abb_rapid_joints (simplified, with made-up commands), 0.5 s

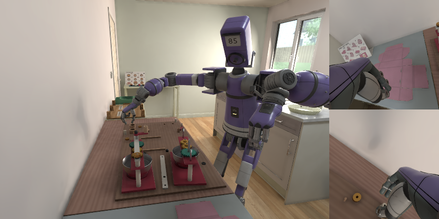R joints 106 76 -101 87 60 -50 55, 524 -502 120, 0 1 -100, 87 -49 0, 28, tips 15 25 124, 23 68 125, 7 68 125, -10 40 66. L joints 106 71 -73 106 69 -76 41, 521 331 274, 0 0 -100, -100 -8 0, 0, tips 14 -41 124, 24 -50 125, 6 -50 125, -10 -41 61. Torso joints 486. Base. Camera 1086 544 542, -62 -73 -28, -76 65 0
T_ROB_R: MoveAbsJ [105.7,76.2,-101.3,86.8,60.3,-49.9,54.7], v10, fine, tool0;
T_ROB_R: g_MoveTo 28.3;
T_ROB_R: Set_thumb [15.0,25.0,123.9];
T_ROB_R: Set_index [23.3,68.2,125.3];
T_ROB_R: Set_middle [6.5,68.4,124.9];
T_ROB_R: Set_ring [-9.9,40.1,65.6];
T_ROB_L: MoveAbsJ [105.7,70.6,-72.9,106.4,69.3,-75.8,41.0], v10, fine, tool0;
T_ROB_L: g_MoveTo 0.0;
T_ROB_L: Set_thumb [14.2,-41.1,123.8];
T_ROB_L: Set_index [23.7,-49.6,124.9];
T_ROB_L: Set_middle [5.8,-49.8,124.8];
T_ROB_L: Set_ring [-9.7,-41.1,60.8];
Set_torso [486.3];
Set_base [0.0,0.0,0.0];

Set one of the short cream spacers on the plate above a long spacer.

T_ROB_R: MoveAbsJ [101.8,70.8,-101.9,74.9,56.9,-51.8,67.2], v150, fine, tool0;
T_ROB_R: Set_thumb [15.3,25.7,123.9];
T_ROB_R: Set_index [23.3,68.1,125.3];
T_ROB_R: Set_middle [6.5,68.5,124.8];
T_ROB_R: Set_ring [-9.9,40.3,65.2];
T_ROB_L: MoveAbsJ [105.5,70.6,-73.0,106.4,69.2,-75.7,41.0], v10, fine, tool0;
T_ROB_L: Set_thumb [14.6,-44.5,122.8];
T_ROB_L: Set_index [23.2,-48.3,124.4];
T_ROB_L: Set_middle [6.4,-48.2,124.0];
T_ROB_L: Set_ring [-9.7,-41.2,60.7];
Set_base [0.0,0.1,0.0];
